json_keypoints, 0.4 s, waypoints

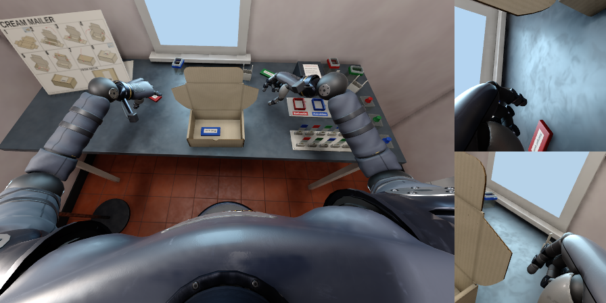R 547 -217 922, 15 42 -90, 94 22 26, 28, tips 16 17 124, 15 77 125, 6 44 74, -10 40 66, -21 39 60. L 646 279 853, 40 28 -87, -54 84 2, 71, tips 15 12 123, 15 -105 124, 7 -43 74, -10 -40 66, -21 -39 59. Base. Camera 111 -7 1385, 42 -5 -90, -12 -99 0
{"right": {"points": [529.8, -267.7, 1029.7, 524.9, -222.7, 916.1, 569.9, -212.1, 928.3], "thumb": [15.5, 17.2, 124.3], "index": [15.2, 76.6, 125.5], "middle": [6.2, 43.6, 74.2], "ring": [-9.8, 40.1, 66.3], "little": [-21.0, 38.8, 59.7]}, "left": {"points": [597.4, 245.1, 957.8, 621.1, 317.2, 854.2, 670.8, 240.6, 852.5], "thumb": [14.8, 12.1, 123.0], "index": [15.2, -105.3, 123.8], "middle": [6.7, -43.1, 73.6], "ring": [-9.7, -40.1, 65.9], "little": [-21.1, -39.1, 59.4]}, "base": [0.0, 0.0, 0.000]}

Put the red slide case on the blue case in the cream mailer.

{"right": {"points": [529.8, -267.8, 1029.7, 524.8, -222.7, 916.0, 570.0, -212.2, 928.3], "thumb": [15.6, 17.3, 124.3], "index": [15.7, 77.0, 125.2], "middle": [6.2, 43.6, 73.5], "ring": [-9.8, 40.1, 66.0], "little": [-20.7, 38.7, 59.7]}, "left": {"points": [702.6, 246.4, 909.7, 716.2, 326.7, 810.5, 782.7, 264.1, 810.9], "thumb": [15.0, 12.7, 123.1], "index": [15.0, -105.9, 123.7], "middle": [6.7, -42.9, 73.0], "ring": [-9.8, -40.2, 65.0], "little": [-21.4, -39.5, 59.0]}, "base": [-0.1, 0.0, 0.000]}
